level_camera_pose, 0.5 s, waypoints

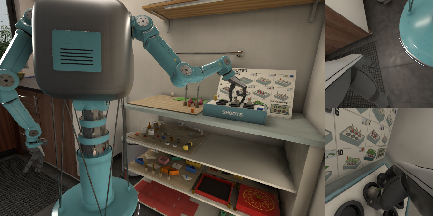R 431 159 952, 0 100 0, 98 0 -22, 27, tips 15 18 125, 15 77 125, 6 44 70. L -677 563 812, -12 83 -55, 8 -54 -84, 96, tips 15 12 123, 21 -106 124, 4 -106 125. Base. Camera 1007, 1 23 97, 100 -4 0
R608540488500600500598500478027t500500500i500500500m500500500 L331641453488583445508446416096t500500500i500500500m500500500 B500500500

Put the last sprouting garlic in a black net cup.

R608526489500600500598500478027t500499500m500500504
